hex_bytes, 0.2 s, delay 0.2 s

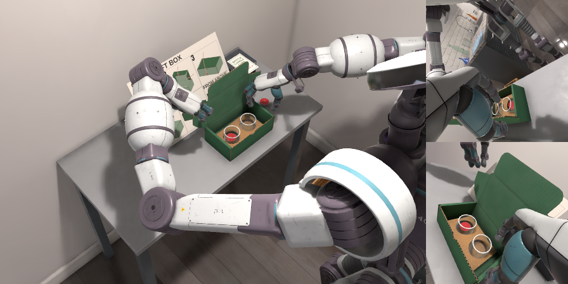R 191 1303 1195, -6 100 -3, -96 -5 26, 64, tips 21 16 153, 29 100 155, 5 100 154. L -64 1209 1068, 17 90 41, -92 -1 40, 44, tips 21 -26 153, 30 -90 155, 6 -91 154. Camera 2224, 0 79 61, 100 0 0

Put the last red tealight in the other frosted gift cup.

59F6D48037F28149E775A800800800800800800800800800800800800800800800A1A800800800800800800800800800
